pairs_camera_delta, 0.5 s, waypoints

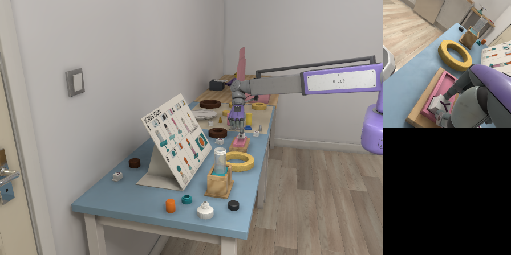R 242 25 1606, 11 95 28, -28 30 -91, 3, tips 15 31 121, 16 67 123, 7 32 70, -8 28 64, -17 31 56. Base. Camera 597, -2 -95 -32

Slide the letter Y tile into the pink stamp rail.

position x=+3 y=+6 z=-1 rotation rx=+1.8 ry=-1.7 rz=+5.0 grip=-3 thumb thumb_x=+1 thumb_y=+14 thumb_z=-5 index index_x=+1 index_y=-15 index_z=-3 middle middle_x=+0 middle_y=+0 middle_z=+0 ring ring_x=+0 ring_y=+0 ring_z=-1 little little_x=+0 little_y=+0 little_z=+1 | base forward=+0 left=+0 turn_left=+0.0
